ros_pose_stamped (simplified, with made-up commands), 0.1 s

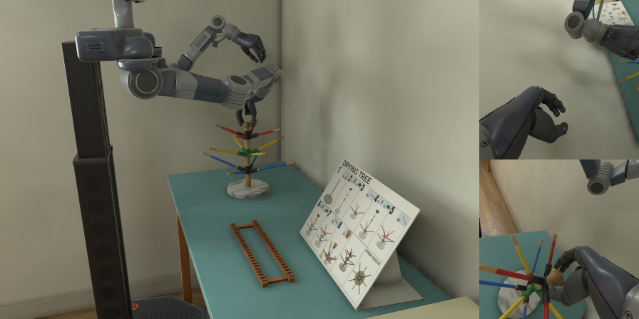R 465 190 302, 0 0 -100, -62 78 0, 37, tips 15 21 124, 24 72 126, 6 73 126, -10 40 65, -22 39 59. L 565 411 533, 56 16 -82, -53 82 -20, 18, tips 15 -30 124, 24 -64 126, 6 -64 125, -10 -40 66, -21 -39 60. Base. Camera 158 -1484 718, 15 94 -32, 99 -17 -3
right_pose: {position: {x: 0.4649, y: 0.1903, z: 0.3020}, orientation: {x: 0.330, y: -0.944, z: 0.000, w: 0.003}}
right_gripper: {position: 0.0368}
right_thumb: {thumb_x: 0.0147, thumb_y: 0.0206, thumb_z: 0.1245}
right_index: {index_x: 0.0239, index_y: 0.0721, index_z: 0.1256}
right_middle: {middle_x: 0.0063, middle_y: 0.0727, middle_z: 0.1256}
right_ring: {ring_x: -0.0098, ring_y: 0.0398, ring_z: 0.0649}
right_little: {little_x: -0.0215, little_y: 0.0394, little_z: 0.0588}
left_pose: {position: {x: 0.5649, y: 0.4113, z: 0.5330}, orientation: {x: -0.299, y: 0.905, z: -0.011, w: 0.304}}
left_gripper: {position: 0.0184}
left_thumb: {thumb_x: 0.0150, thumb_y: -0.0303, thumb_z: 0.1241}
left_index: {index_x: 0.0240, index_y: -0.0638, index_z: 0.1260}
left_middle: {middle_x: 0.0064, middle_y: -0.0637, middle_z: 0.1253}
left_ring: {ring_x: -0.0096, ring_y: -0.0402, ring_z: 0.0659}
left_little: {little_x: -0.0213, little_y: -0.0389, little_z: 0.0596}
base: {forward: 0.0000, left: 0.0000, turn_left: 0.000}

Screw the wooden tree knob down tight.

right_pose: {position: {x: 0.4648, y: 0.1895, z: 0.3017}, orientation: {x: 0.344, y: -0.939, z: 0.001, w: 0.002}}
right_thumb: {thumb_x: 0.0146, thumb_y: 0.0207, thumb_z: 0.1245}
right_index: {index_x: 0.0239, index_y: 0.0718, index_z: 0.1256}
right_middle: {middle_x: 0.0063, middle_y: 0.0728, middle_z: 0.1256}
right_ring: {ring_x: -0.0098, ring_y: 0.0401, ring_z: 0.0650}
right_little: {little_x: -0.0213, little_y: 0.0394, little_z: 0.0588}
left_pose: {position: {x: 0.5648, y: 0.4107, z: 0.5334}, orientation: {x: -0.298, y: 0.905, z: -0.011, w: 0.304}}
left_gripper: {position: 0.0188}
left_thumb: {thumb_x: 0.0149, thumb_y: -0.0303, thumb_z: 0.1241}
left_index: {index_x: 0.0240, index_y: -0.0646, index_z: 0.1259}
left_middle: {middle_x: 0.0064, middle_y: -0.0636, middle_z: 0.1253}
left_ring: {ring_x: -0.0097, ring_y: -0.0400, ring_z: 0.0654}
left_little: {little_x: -0.0208, little_y: -0.0394, little_z: 0.0598}
base: {forward: 0.0001, left: 0.0000, turn_left: 0.000}
